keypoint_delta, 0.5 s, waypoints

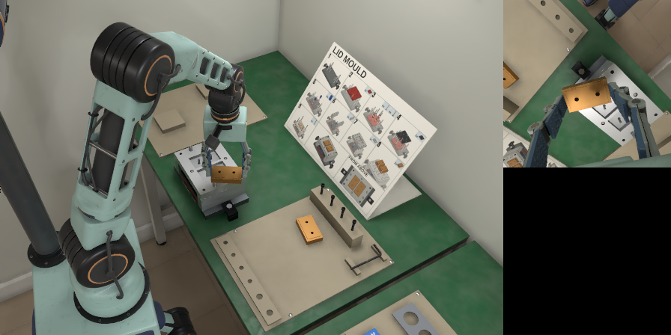R -51 916 850, -1 100 0, -100 -1 5, 76. Base. Camera 1059, 1 73 68, 100 -1 0

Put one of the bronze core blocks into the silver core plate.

R451501574478500539521499461 B500500500
